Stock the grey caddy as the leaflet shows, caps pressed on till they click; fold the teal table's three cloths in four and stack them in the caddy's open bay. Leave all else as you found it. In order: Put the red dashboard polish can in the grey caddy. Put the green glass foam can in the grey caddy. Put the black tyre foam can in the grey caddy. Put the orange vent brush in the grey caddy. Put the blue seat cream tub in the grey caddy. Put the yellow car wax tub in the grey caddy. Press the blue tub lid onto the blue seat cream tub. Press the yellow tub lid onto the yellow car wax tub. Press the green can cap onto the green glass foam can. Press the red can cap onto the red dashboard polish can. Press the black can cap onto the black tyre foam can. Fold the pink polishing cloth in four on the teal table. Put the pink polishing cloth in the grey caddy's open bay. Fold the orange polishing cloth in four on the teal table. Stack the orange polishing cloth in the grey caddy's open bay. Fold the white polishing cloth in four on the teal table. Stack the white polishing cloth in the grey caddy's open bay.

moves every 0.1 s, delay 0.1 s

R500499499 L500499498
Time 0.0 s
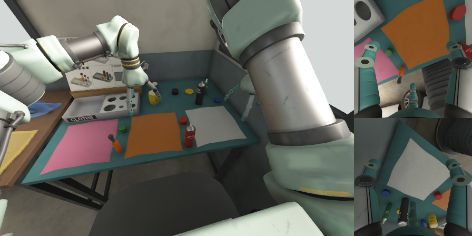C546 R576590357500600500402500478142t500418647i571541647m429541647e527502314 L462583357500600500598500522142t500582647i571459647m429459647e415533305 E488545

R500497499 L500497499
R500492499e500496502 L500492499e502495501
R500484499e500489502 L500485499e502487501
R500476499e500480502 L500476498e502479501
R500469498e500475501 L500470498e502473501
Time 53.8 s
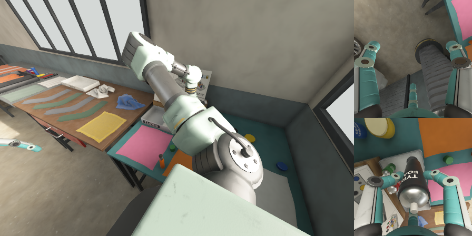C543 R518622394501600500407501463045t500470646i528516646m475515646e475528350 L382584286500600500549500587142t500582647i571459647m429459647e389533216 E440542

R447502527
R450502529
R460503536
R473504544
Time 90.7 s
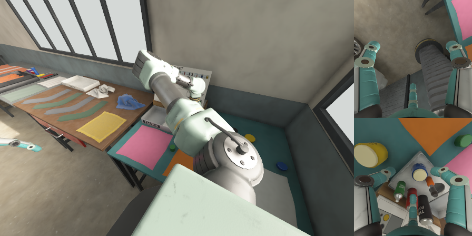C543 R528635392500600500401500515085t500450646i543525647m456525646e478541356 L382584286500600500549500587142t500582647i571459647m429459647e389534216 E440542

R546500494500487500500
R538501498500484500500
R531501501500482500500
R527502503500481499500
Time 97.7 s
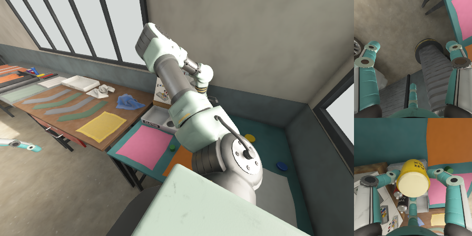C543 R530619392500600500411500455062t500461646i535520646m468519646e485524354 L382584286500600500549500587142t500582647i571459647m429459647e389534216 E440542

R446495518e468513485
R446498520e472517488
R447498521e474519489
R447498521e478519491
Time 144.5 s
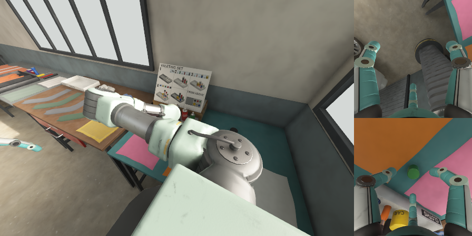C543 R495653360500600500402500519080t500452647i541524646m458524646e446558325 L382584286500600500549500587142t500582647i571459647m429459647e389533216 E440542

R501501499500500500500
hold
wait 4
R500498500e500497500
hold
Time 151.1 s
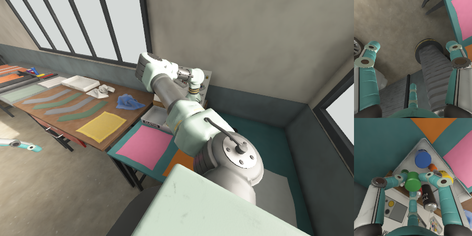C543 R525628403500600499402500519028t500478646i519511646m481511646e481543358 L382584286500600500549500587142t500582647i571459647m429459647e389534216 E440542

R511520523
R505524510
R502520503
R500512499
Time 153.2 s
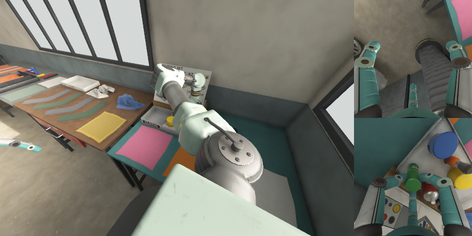C543 R530639415500600500402500519029t500477646i519511646m480511646e490554364 L382584286500600500549500587142t500582647i571459647m429459647e389534216 E440542

hold
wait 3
R500499498
R500501498
R500502498
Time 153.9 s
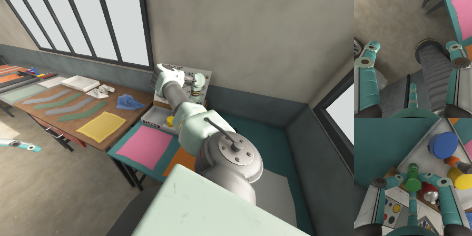C543 R530639415500600500402500519029t500477646i519511646m480511646e490554364 L382584286500600500549500587142t500582647i571459647m429459647e389534216 E440542

R501502498
R501503498t500511495i486491493m514493493
R501504498t500513495i484490492m516492493
R501505498t500514494i482489491m517490492
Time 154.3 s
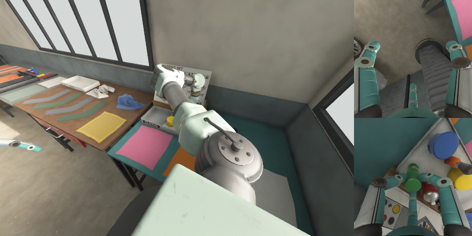C543 R530639415500600500402500519029t500478646i519511646m480511646e490554364 L382584286500600500549500587142t500582647i571459647m429459647e389534216 E440542

R500506498t500514494i482489490m518489491
R500507498
R500508498m518490491
R501508498
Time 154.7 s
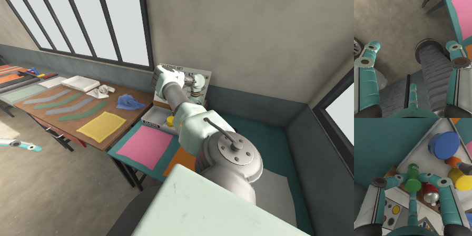C543 R530640416501600500402500519028t500478646i518511646m480511646e490555364 L382584287500600500549500587142t500582647i571459647m429459647e389534217 E440542

R501509498
hold
hold
hold
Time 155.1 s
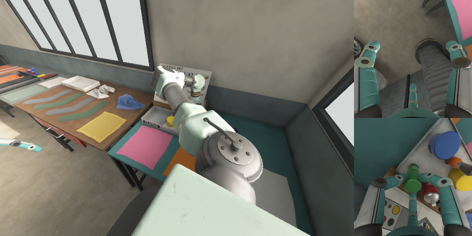C543 R530640416501600501402501519028t500478646i518511646m480511646e490556365 L382584287500600500549500587142t500582647i571459647m429459647e389534217 E440542

R501507498
R501505498
R500503498
R500501498
R500500498
R501498497
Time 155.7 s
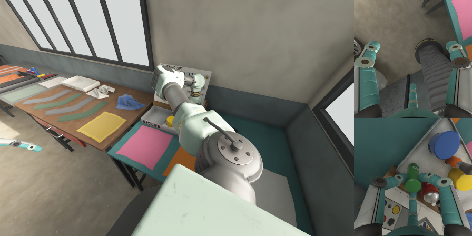C543 R530640416501600500402501519028t500478646i518511646m480511646e490555364 L382584287500600500549500587142t500582647i571459647m429459647e389534217 E440542

R501497497
R501495497
R500494497
R500492498t500510496i487492494m513493494
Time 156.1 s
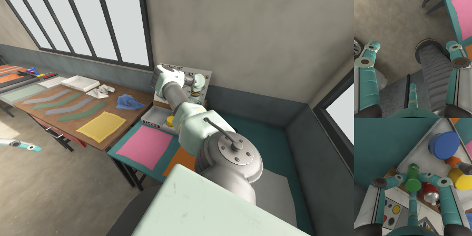C543 R530639415500600500402500519028t500478646i519511646m480511646e490554364 L382584286500600500549500587142t500582647i571459647m429459647e389534216 E440542

hold
hold
Ri486492493
hold
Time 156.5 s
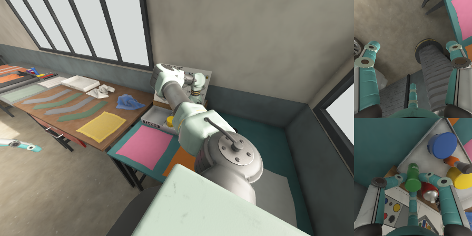C543 R530638415500600500402500519029t500478646i519511646m481511646e489553363 L382584286500600500549500587142t500582647i571459647m429459647e389534216 E440542

hold
R500499498
R500501498
R501502498
R501502498
R501501498
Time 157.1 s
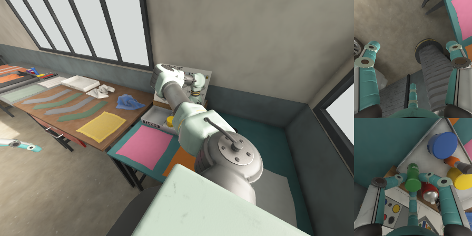C543 R530639415500600500402500519029t500478646i519511646m481511646e489554363 L382584286500600500549500587142t500582647i571459647m429459647e389534216 E440542

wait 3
Rt500505498i492496497m506496497
Rt500501500i500499500m501500500
Rt500499500i501501500m499501500
Rt500497500i502501500m498501500
Rt500496500i503502500m497502500
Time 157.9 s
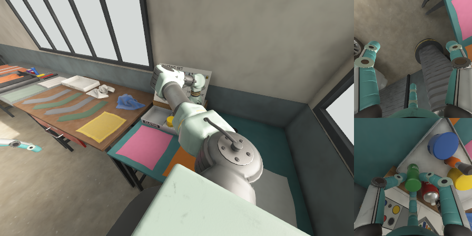C543 R530639415500600500402500519032t500476646i520512647m479512646e489554364 L382584286500600500549500587142t500582647i571459647m429459647e389534216 E440542

Rt500492500i508504500m493504500
Ri507504500
hold
hold
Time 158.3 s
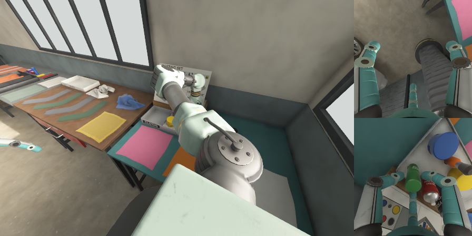C543 R530640415500600500402500519046t500469646i526515647m474515646e489554363 L382584286500600500549500587142t500582647i571459647m429459647e389534216 E440542

Rt500499500
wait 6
R500487499t500494500i505503500m494503500
R502476498
R507465491500499500500
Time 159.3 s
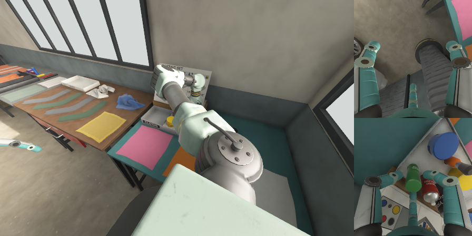C543 R530639415500600500402500519050t500467646i529516647m472516646e489554363 L382584286500600500549500587142t500582647i571459647m429459647e389534216 E440542

R514463481
R525472468500497500500e502468496
R534484459500496500500
R539495453500495500500
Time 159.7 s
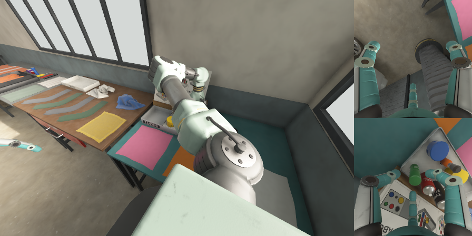C543 R534629411500600500402500518062t500461646i533519647m466519646e489545362 L382584286500600500549500587142t500582647i571459647m429459647e389534216 E440542

R541500451500495500500
R541501450500495500500
R539502449499495500500
R535505447499495500500
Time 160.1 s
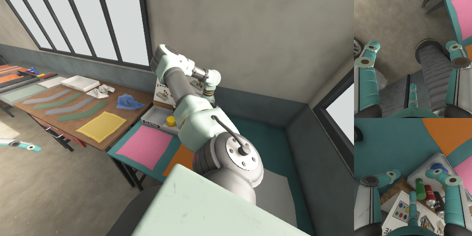C543 R546628396500600501401500512062t500461646i533519647m466519646e493537363 L382584286500600500549500587142t500582647i571459647m429459647e389533216 E440542

R529510445499494500500
R523514443500494500500
R520517442500494499500e520497505
R519518441500494499500
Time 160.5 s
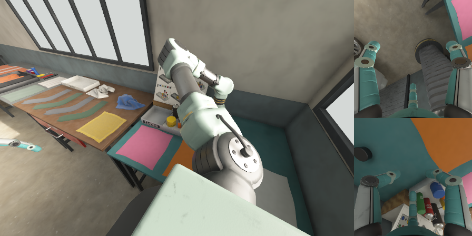C543 R557631379500600500400500506062t500461646i533519647m466519646e500534364 L382584286500600500549500587142t500582647i571459647m429459647e389534216 E440542

R519518441500494499500
R519519441499494500500
R518519441499494500500
R518519441499494500500
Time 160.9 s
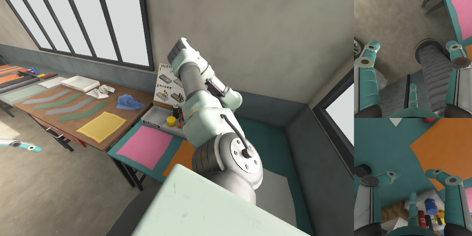C543 R563638360500600500400500500062t500461646i533519647m466519646e509535366 L382584286500600500549500587142t500582647i571459647m429459647e388534216 E440542

R518518441500493500500
R518518442500493500500
R517518444500493500500
R512521450500495500500
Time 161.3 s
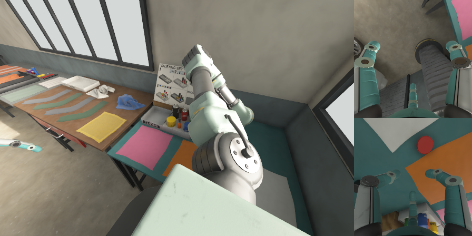C543 R569644342500600500400500493062t500461646i533519647m466519646e523541369 L382584286500600500549500587142t500582647i571459647m429459647e388534216 E440542

R506523458
R500521470
R497517479
R497510489
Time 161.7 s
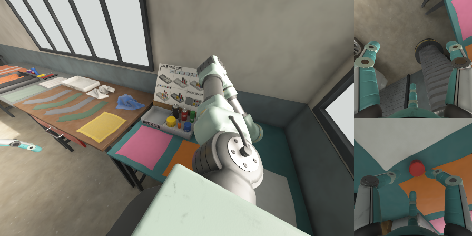C543 R571652328500600500401500488062t500461646i533519647m466519646e537550370 L382584286500600500549500587142t500582647i571459647m429459647e388534216 E440542

hold
hold
R500499498
hold
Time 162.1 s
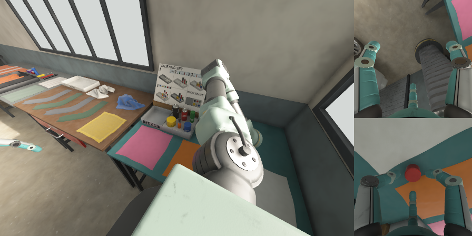C543 R570655325500600500401500488062t500461646i533519647m466519646e540552370 L382584286500600500549500587142t500582647i571459647m429459647e388534216 E440542

hold
R500502499
R500505499
R500510499
R500513499
R500516499
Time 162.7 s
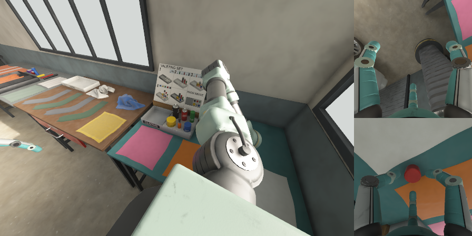C543 R570656325500600500401500488062t500461646i533519647m466519646e541553370 L382584286500600500549500587142t500582647i571459647m429459647e388534216 E440542

R501516500e510506498
R500515500e510505498
R500513500
R500509499
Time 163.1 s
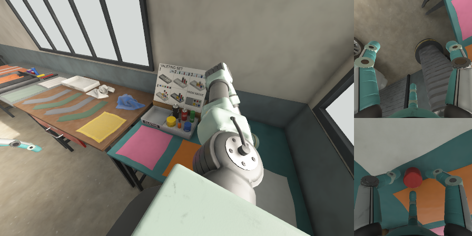C543 R570661325500600500401500488062t500461646i533519647m466519646e545555369 L382584286500600500549500587142t500582647i571459647m429459647e388534216 E440542

R501507499
hold
R500501499
hold
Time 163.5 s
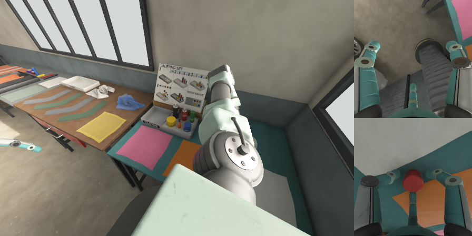C543 R570665326500600500401500488062t500461646i533519647m466519646e547556368 L382584286500600500549500587142t500582647i571459647m429459647e388534216 E440542

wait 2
Rt500504500i496498500m503498500
Rt500505500m504498500
Rt500505500i495497500m504498500
Rt500505500i496497500m504498500
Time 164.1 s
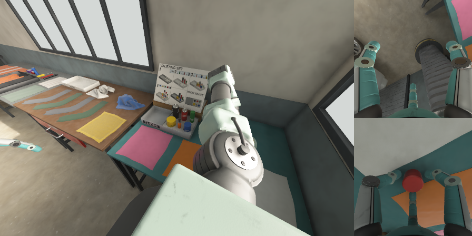C543 R570665326500600500401500488056t500464646i531518647m468518646e547556369 L382584286500600500549500587142t500582647i571459647m429459647e388534216 E440542

Rt500505500i496497500m504498500
Rt500505500i495497500m504498500
Rt500505500i495498500m504498500
Rt500505500i495498500m504498500
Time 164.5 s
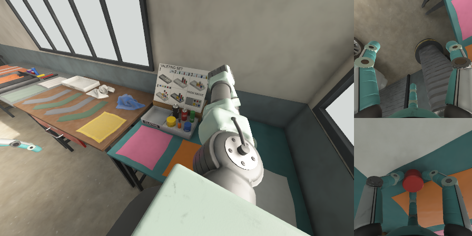C543 R570665326500600500401500488045t500470646i526515647m472516646e547556368 L382584286500600500549500587142t500582647i571459647m429459647e388534216 E440542

Rt500501500i499499500m501500500
Rt500505498i492495496m508496497
Rt500511496i485490493m515491494
Rt500515493i480488490m519489491
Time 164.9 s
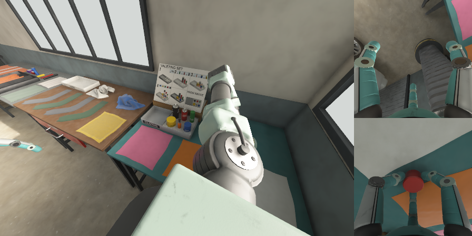C543 R570665326500600500401500488041t500472647i524514647m474515646e547556369 L382584286500600500549500587142t500582647i571459647m429459647e388534216 E440542

Rt500515494i482489491
hold
Rm518490492
hold
hold
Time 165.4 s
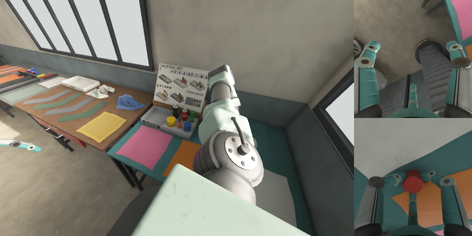C543 R570665326500600500401500488038t500474646i523513646m475514646e547556368 L382584286500600500549500587142t500582647i571459647m429459647e388534216 E440542

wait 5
R501488500
R501477502
R498465509
R494459517
R488461529
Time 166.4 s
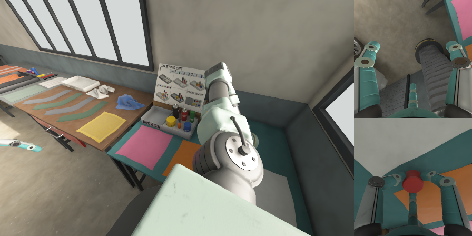C543 R570660327500600500401500488038t500474646i523513646m475514646e542553369 L382584286500600500549500587142t500582647i571459647m429459647e388534216 E440542

R483467539e445462499
R479473546e445462495
R478475548e448463492
R478476549e452466489
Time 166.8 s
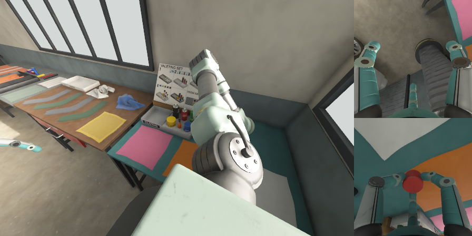C543 R566648338500600500401500488038t500474646i523513646m475514646e526542370 L382584286500600500549500587142t500582647i571459647m429459647e388534216 E440542

R478476548
R477476549
R477475549
R477475549
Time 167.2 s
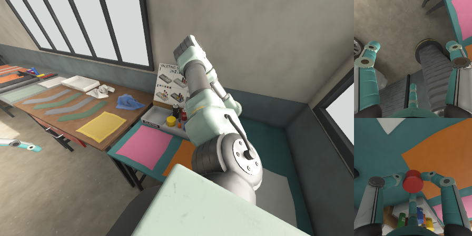C543 R559642352500600500401500488038t500474646i523513646m475514646e512531366 L382584286500600500549500587142t500582647i571459647m429459647e388534216 E440542

R477476548i483488491m519491492
R477476548
R477476548
R477476548
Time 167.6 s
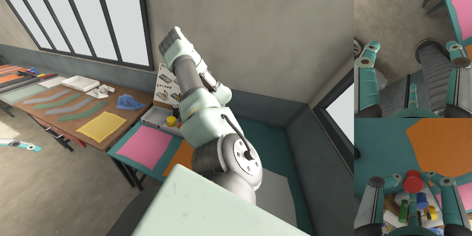C543 R551633370500600500401500488038t500474646i523513646m475514646e501526362 L382584286500600500549500587142t500582647i571459647m429459647e389534216 E440542

R476478548
R472484547
R468490547
R465495546e481517498
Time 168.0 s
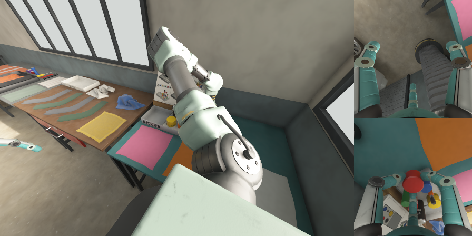C543 R543627386500600499401500488038t500474646i523513646m475515646e493527359 L382584286500600500549500587142t500582647i571459647m429459647e389534216 E440542

R464496546
R464497545
R464497545
R464497545
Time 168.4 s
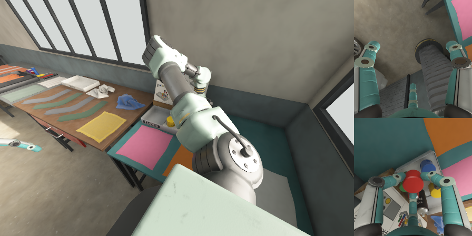C543 R531625402501600499401500488038t500474646i523513646m475515646e488532359 L382584286500600500549500587142t500582647i571459647m429459647e389534216 E440542

R465498544
R471503537
R477510528
R487515516
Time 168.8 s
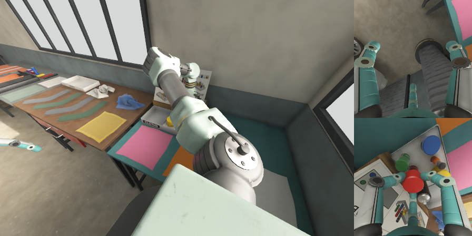C543 R520626416501600499401500488038t500474646i523513646m475515646e486540360 L382584286500600500549500587142t500582647i571459647m429459647e389533216 E440542

R494515508
R499510502
R500504499
hold
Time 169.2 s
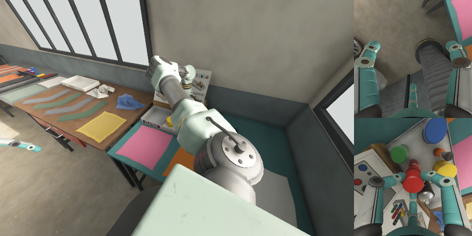C543 R516630421500600499401500488038t500474646i523513646m475515646e487547362 L382584286500600500549500587142t500582647i571459647m429459647e389533216 E440542

Ri482489491m518490492
hold
hold
R500499498
R500500498
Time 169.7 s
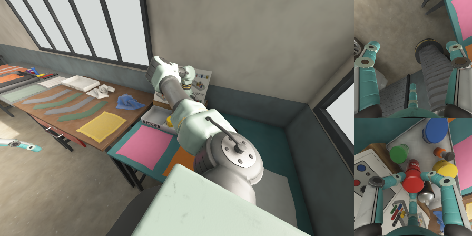C543 R516631421500600500401500488038t500474646i523513646m475514646e487547362 L382584286500600500549500587142t500582647i571459647m429459647e389533216 E440542

R500501498
R500502498
R501502499
R501502498
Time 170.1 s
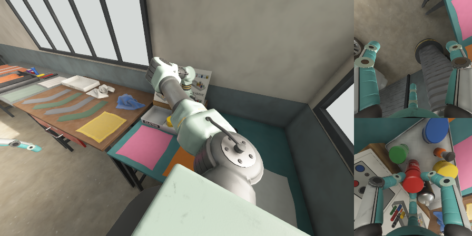C543 R516632421500600500401500488038t500474646i523513646m475514646e487547362 L382584286500600500549500587142t500582647i571459647m429459647e389533216 E440542

R501502498
R500502498
hold
hold
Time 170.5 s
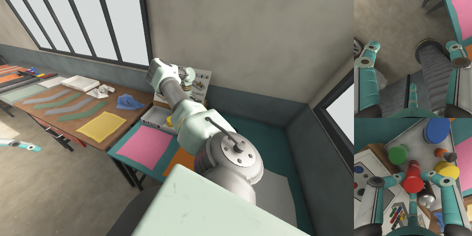C543 R516633421500600500401500488038t500474646i523513646m475514646e487548362 L382584286500600500549500587142t500582647i571459647m429459647e389533216 E440542

hold
R501500498
R501501498
R501503498
R500504498
R500505498
R501506499
